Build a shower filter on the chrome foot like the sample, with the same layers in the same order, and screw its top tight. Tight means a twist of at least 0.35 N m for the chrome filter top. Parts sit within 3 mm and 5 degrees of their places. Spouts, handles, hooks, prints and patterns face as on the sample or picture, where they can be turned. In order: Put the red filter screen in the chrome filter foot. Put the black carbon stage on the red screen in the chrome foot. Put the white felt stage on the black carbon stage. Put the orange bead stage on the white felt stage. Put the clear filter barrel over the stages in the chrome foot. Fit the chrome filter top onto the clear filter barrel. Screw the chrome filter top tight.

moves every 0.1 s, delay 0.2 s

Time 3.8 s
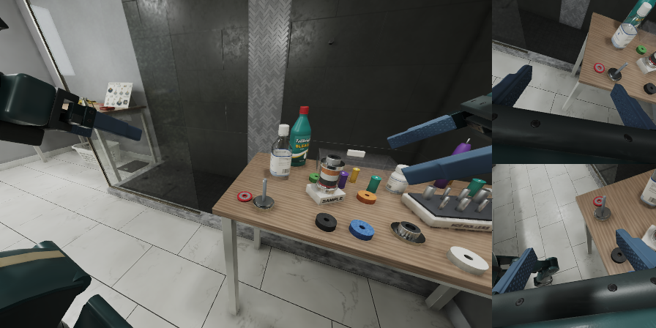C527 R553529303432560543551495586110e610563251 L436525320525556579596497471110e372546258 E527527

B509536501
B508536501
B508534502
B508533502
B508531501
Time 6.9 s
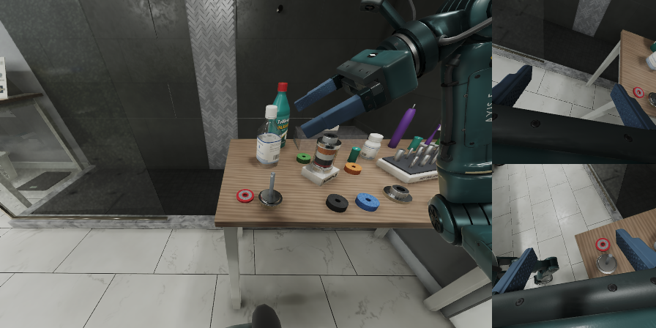C535 R514525320421560510509496600110e586560298 L401521285489556582599497515110e368543202 E501535

E440518
hold
hold
hold
hold
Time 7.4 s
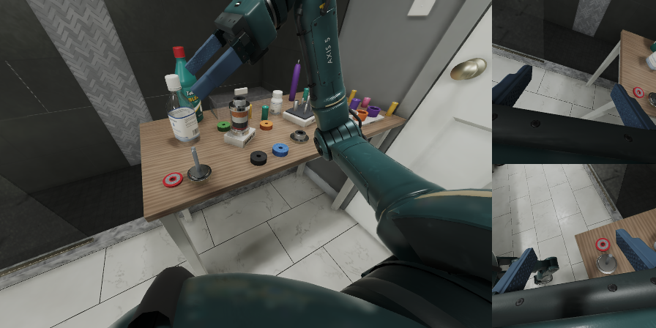C542 R475522320423560477469496595110e550557329 L385518243457556571585497553110e388539153 E478542

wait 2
R506509506500504500465e520502499 L504505513500503500474
R514519514499509500500e534509496 L507509527500507500500
R522529522499513500500 L508511542500511500500
R526534525499515501500 L506511551500513500500
R528538527499517500500 L505511557500514501500
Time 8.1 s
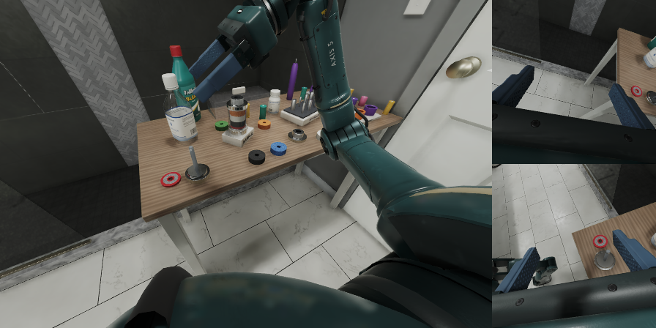C542 R477526322422560481474496596098e556558328 L386520248460556573587497550100e385538156 E477542

R529539529499518500500 L505510558500514501500
R528540529499518500500 L507511557500514500500
R528540528499518500500 L509514556500514500500
R528541528499518500500e533522469 L513517554500514501500e484513550
R527542528499518500500 L516520551500514501500e490512545
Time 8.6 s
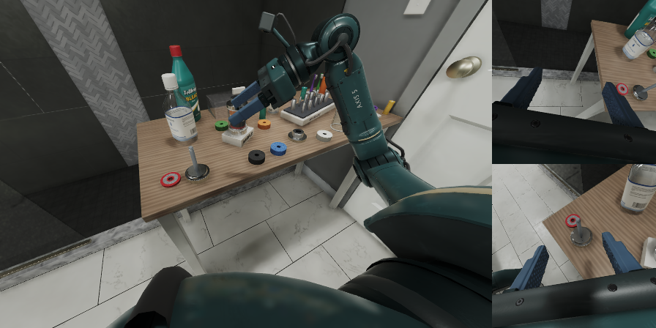C542 R492545336420559505504497600075e578572318 L389525276479556580596498527084e370538180 E477542

R524543527499517500500 L520524548500514501500e493515542
R522543526499517500500 L524528545500514500500
R517542522499516500500 L528530540501514500500
R511537518499514500500 L531532536501514500500
R504529513499511500500 L533535532500514501500
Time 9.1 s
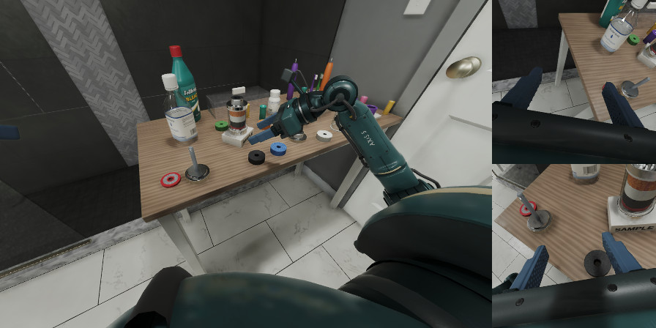C542 R505567350425560529535499594075e593583301 L398537303499557582600499501084e364547204 E477542

R499521508499508500500 L535537529500514501500
R498512503 L536539525500514500500
R499504501 L537540521500514500500
L537541519500514500500
L537541516500514500500
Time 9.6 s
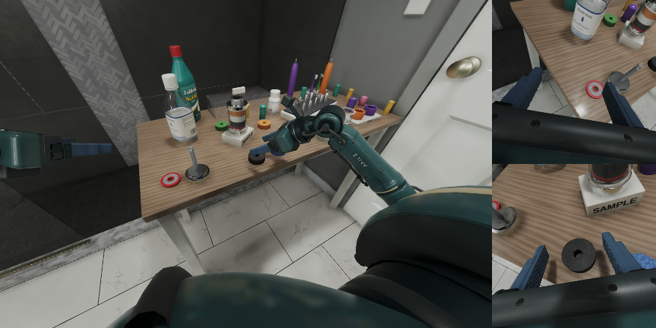C542 R508581356431560541551500586075e595588294 L415556320520557580597500476084e366557220 E477542

L533539513500512500500
L528535510500511500500
L520528508500509500500
L513520506500506500500
L506510503
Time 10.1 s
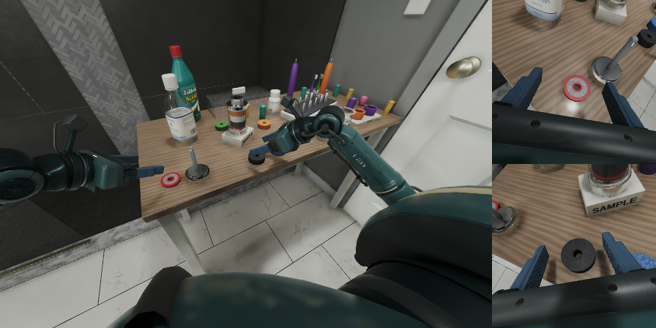C542 R508581357431560541551500586075e595588294 L433577329538557573589500454084e371569230 E477542

hold
hold
L499500500
L500502500
L502510501
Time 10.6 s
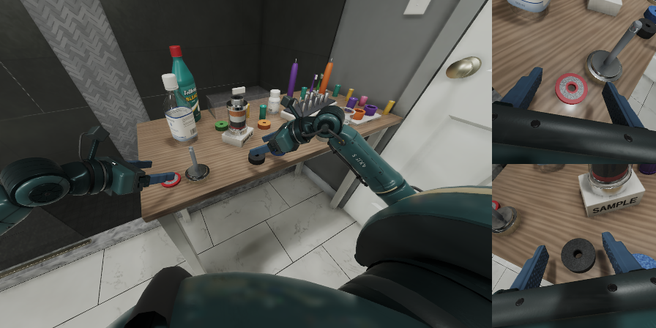C542 R508581357431560540551500586075e595588294 L437582330542557571586500449084e373571232 E477542

L505519502500501500500
L505523504
L505523506
L505519506
L503514505
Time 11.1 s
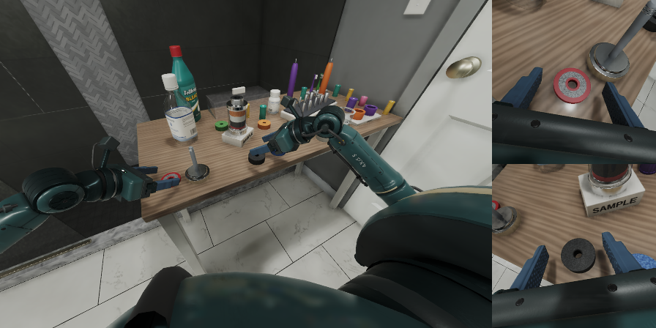C542 R508581357431560540551500586075e595588294 L438590331542557570586500449084e374574232 E477542

L501507503
hold
hold
L501503502499500500462
L501500503
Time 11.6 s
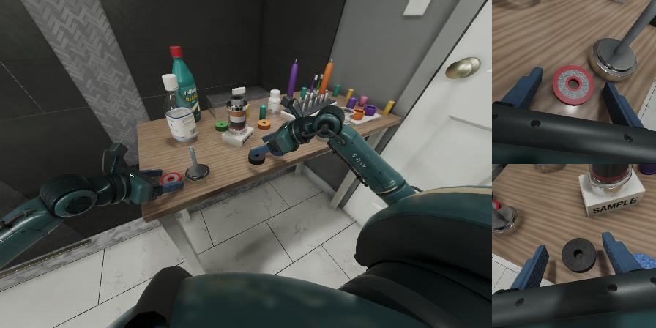C542 R508581357431560541551500586075e595588295 L439594333542557571586501449084e375577232 E477542

L501500503500500500500
hold
hold
hold
hold
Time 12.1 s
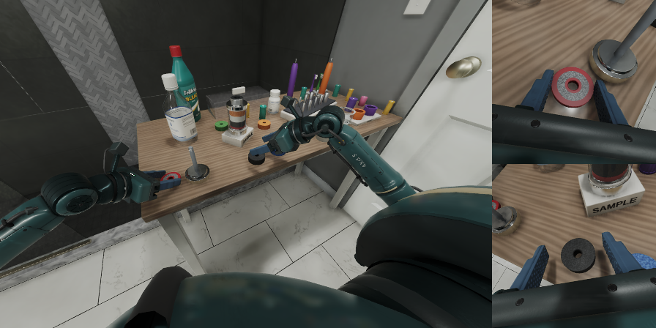C542 R508581357431560540551500586075e595588294 L440594333542557571586501449055e376577233 E477542

L500498500
L499487498500499500500
L499472496500498500500
L498459491499495500500
L498451487499492500500
L501449488499492500500
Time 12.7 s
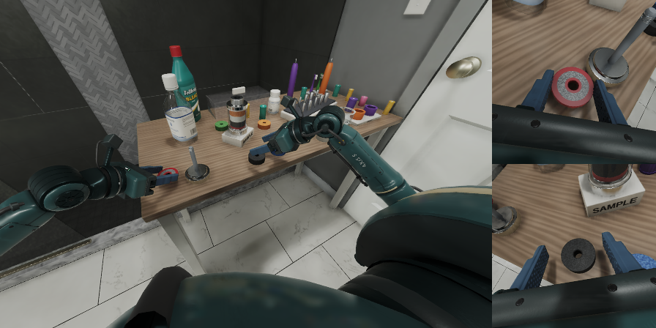C542 R508581357431560540551500586075e595588294 L439586332540557572587501451055e375575233 E477542

L504453494499492500500
L509465501500494499500
L512479505500496500500
L508491504500498500500
L503497502500499500500
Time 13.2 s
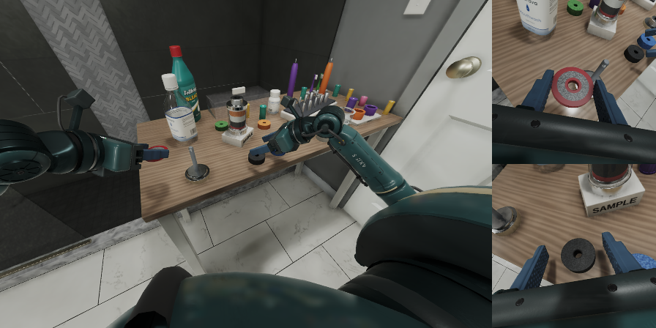C542 R508581357431560540551500586075e595588294 L441563329530557576593500463055e374565240 E477542

hold
hold
L512499506
L523497512
L530497516
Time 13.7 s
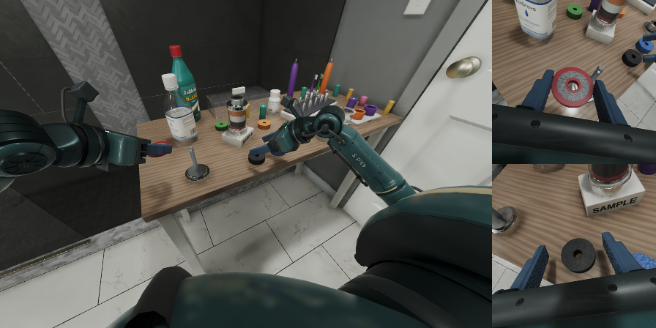C542 R508581357431560540551500586075e595588294 L443562330529558576593500464055e376564244 E477542

L530498516e523503530
L526503513e520505523
L519507510
L510509505
L503509502
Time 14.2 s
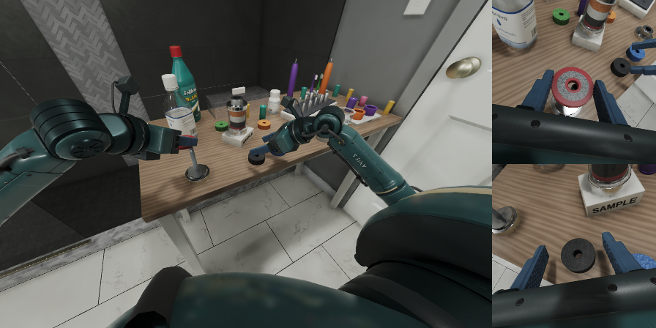C542 R508581357431560541551500586075e595588294 L457562337529558576593500464055e385565258 E477542

L501508500
L500509500
L500515499
L500522499
L500529500
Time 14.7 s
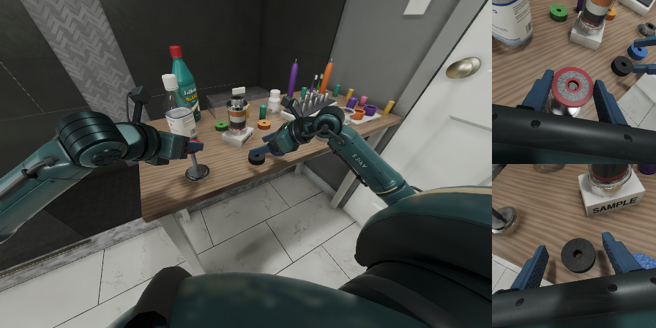C542 R508581357431560540551500586075e595588294 L459567338529558576593500464055e387567258 E477542

L500535500
L500534499
L500530499
L500522500
L500515500
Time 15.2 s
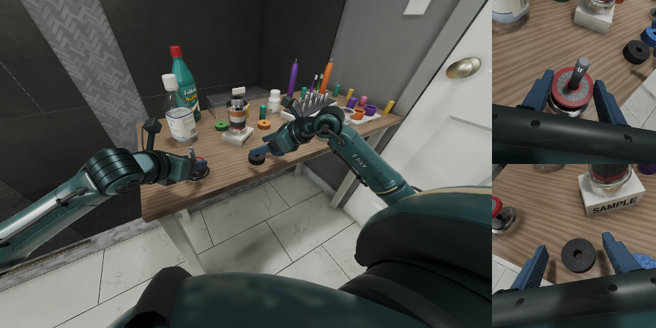C542 R508581357431560540551500586075e595588294 L459583338529557577594500465055e387575253 E477542

L500507500
hold
hold
R499509500 L500502499499500500525
R499518500
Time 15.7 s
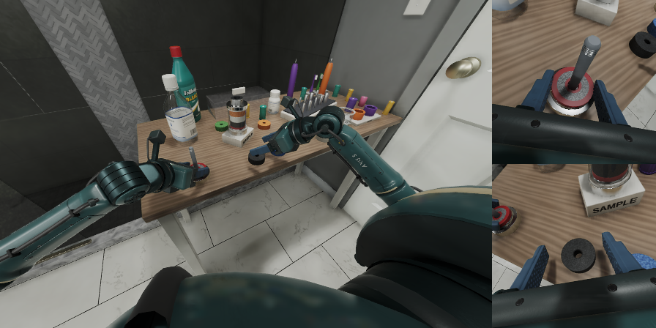C542 R508581357431560541551500586075e595588294 L459588338529557577594501465055e387578251 E477542

R496523501
R494521503
R494517504
R496513503500501499500
R498507501
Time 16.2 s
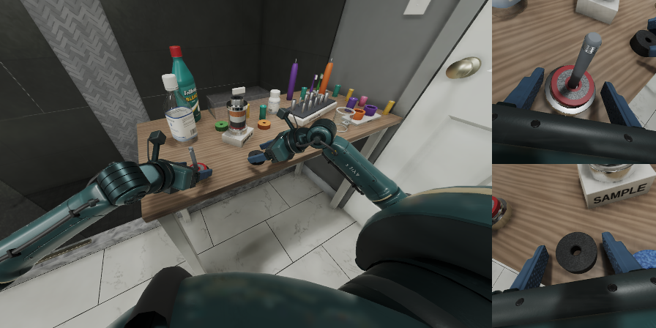C542 R506590357431560540551500586075e594591291 L459589338529558577594500465080e387578251 E477542

hold
hold
hold
R500500500500500500471
hold
hold
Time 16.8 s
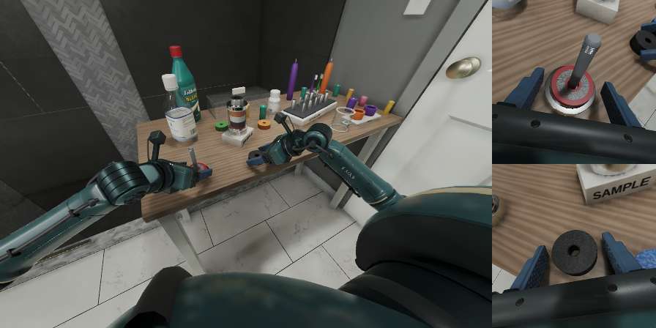C542 R505593358432561541551500586075e593592291 L459589338529558576594500465080e387578251 E477542

hold
hold
hold
R500494499500499500500 L498495496
R499484499500497500500 L495486487
R491475495500493500500 L490483474
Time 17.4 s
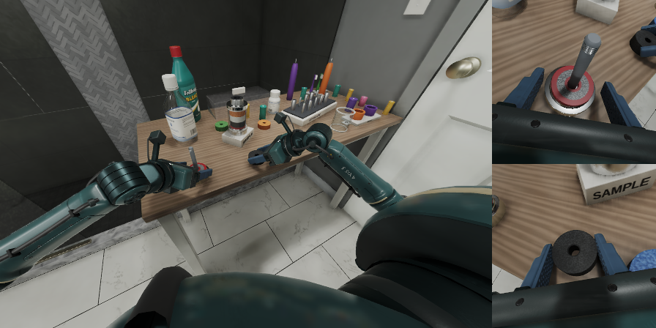C542 R505593358432561541551500586056e593592291 L459588338529558576594500465080e387578251 E477542

R478473488500489500500e484495522 L486490460500499499500e481498472
R468471483500485500500 L476495461e477497462
R465468481500483500500 L465491475500499500500e475488461
R467465483500484501500 L459483495500499500500e478479470
R469464484501486501500 L461475512500499500500e485478485
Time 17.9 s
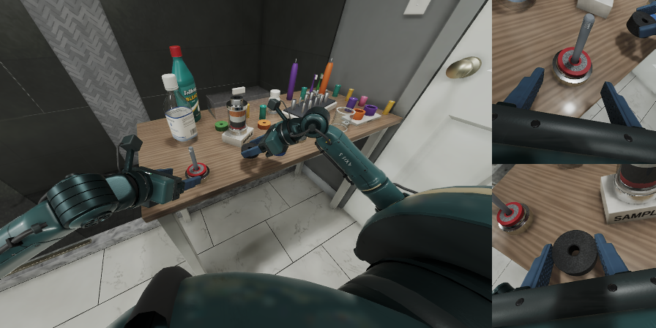C542 R497581354426561530538500592056e588589300 L453583324528557577594500465080e379576241 E477542

R471467486500490500500 L466472518
R472471488 L473475514500499500500
R475480490500499500500 L482483507
R478490493 L492492502
R485497496 L498498501
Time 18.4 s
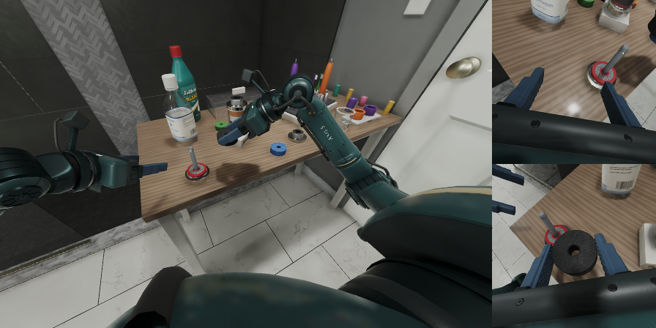C542 R481564346422560514518500598056e572583314 L434571327528557577594500467080e371566232 E477542

R493499498
hold
hold
hold
R489498496
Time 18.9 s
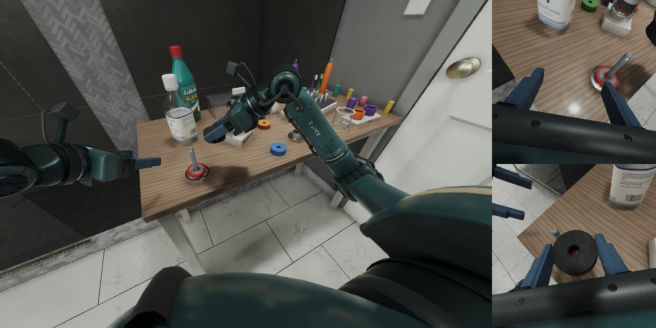C542 R474561344421560514518500598056e567581317 L432569327527557577594500467080e370564232 E477542

R477497492
R470497489
R470499488
R475503490
R482506493
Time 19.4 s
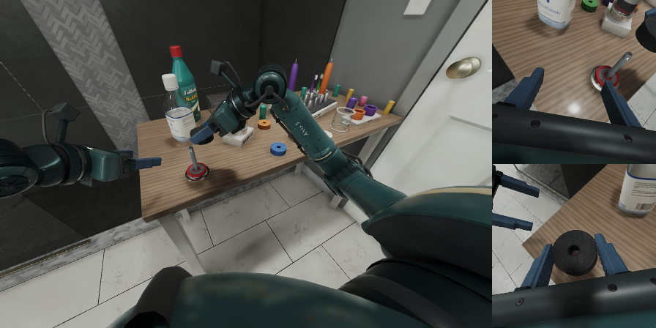C542 R465561340422560514518500598056e560581319 L432569327527557577594500467080e371564232 E477542

R491508497
R497508499
R499508499
R500509500
R500513500e502510494
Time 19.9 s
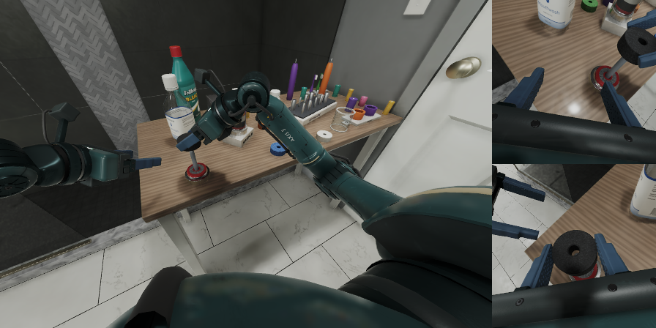C542 R458564338421560514518500598056e555582319 L432569327527557577594500467080e371564232 E477542

R500519500
R500526500
R500532500
R500532500
R500528500
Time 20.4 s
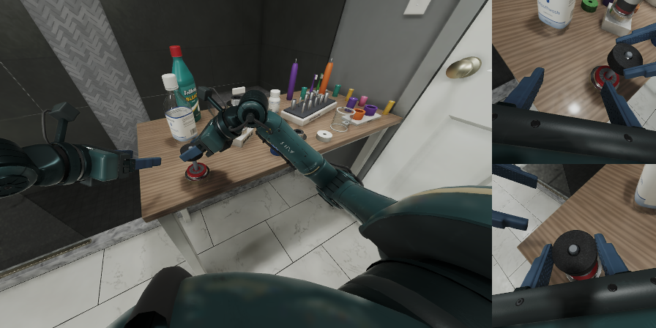C542 R458574338422560514518500598056e557587316 L432569327527557577594500467080e371564232 E477542

R501521500
R501514500
R500506500
R500502500
hold
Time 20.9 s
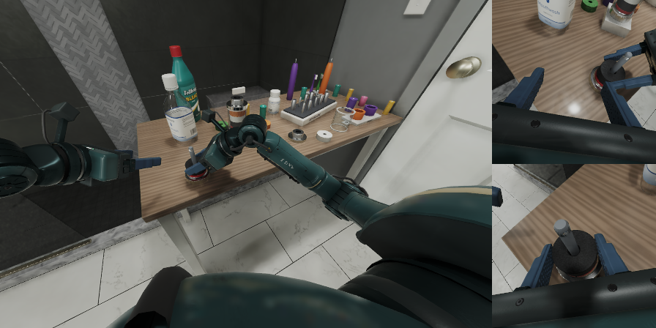C542 R458585338422560514518500598056e561593311 L432569327527557577594500467080e371564232 E477542

hold
R500500500500500500524
hold
hold
hold
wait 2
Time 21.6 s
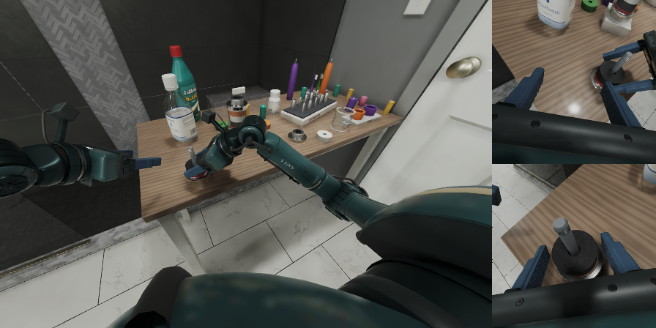C542 R458586338422560514518500598077e561593311 L432569327527557577594500467080e371564232 E477542

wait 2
R509490498500500500504
R519478497
R524464500
R526457503
R534459508e516481509
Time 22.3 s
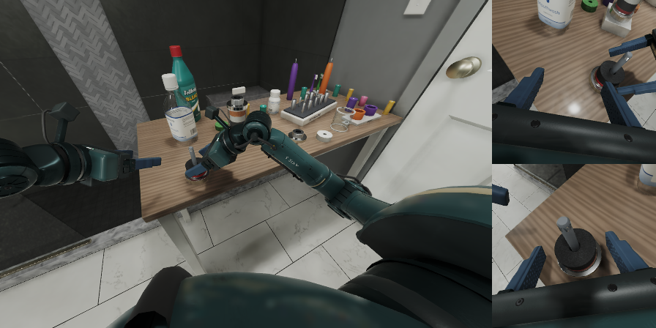C542 R462581337422560515518500598084e564591311 L432569327527557577594500467080e371564232 E477542

R543467512
R549477517
R551484519500501500500
R553491521500504500500
R554495522500508500500e536495481
